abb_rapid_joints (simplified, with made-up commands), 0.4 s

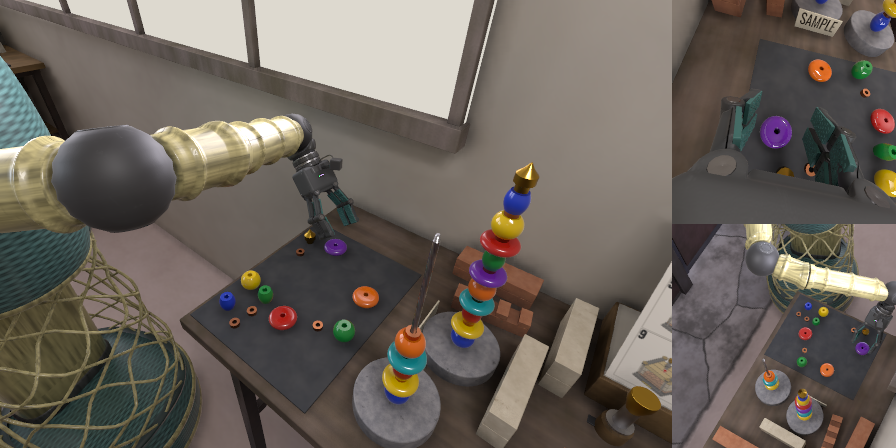R joints 102 -12 74 87 69 96 -54, 690 313 79, 59 -30 -75, -45 -89 1, 66. Torso joints 557. Camera 895 -329 605, -24 75 -61, 94 33 3
MoveAbsJ [101.7,-12.0,73.6,87.1,68.9,96.2,-54.5], v10, fine, tool0;
g_MoveTo 66.0;
Set_torso [557.5];

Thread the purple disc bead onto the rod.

MoveAbsJ [101.2,-12.2,73.2,87.2,68.7,95.9,-54.1], v20, fine, tool0;
